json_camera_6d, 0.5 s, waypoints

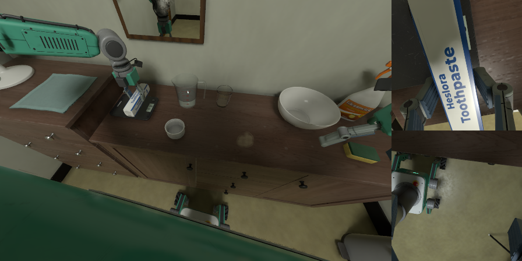R 362 44 298, 0 56 83, 97 21 -14, 116. L -267 -151 597, 1 56 83, 98 14 -11, 42. Base. Head 14 55. Camera 524, 0 -56 -83
{"right": {"position": [0.362, 0.044, 0.298], "rotation": [0.251, -0.800, 0.545, 0.968, 0.206, -0.144], "gripper": 0.116}, "left": {"position": [-0.267, -0.151, 0.597], "rotation": [0.174, -0.814, 0.555, 0.985, 0.139, -0.106], "gripper": 0.042}, "base": [0.000, 0.000, 0.000], "head": [0.247, 0.968]}

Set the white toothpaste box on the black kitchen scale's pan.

{"right": {"position": [0.362, 0.043, 0.298], "rotation": [0.251, -0.800, 0.545, 0.968, 0.207, -0.143], "gripper": 0.116}, "left": {"position": [-0.346, -0.166, 0.659], "rotation": [0.173, -0.816, 0.552, 0.985, 0.140, -0.100], "gripper": 0.037}, "base": [0.000, 0.000, 0.000], "head": [0.247, 0.968]}
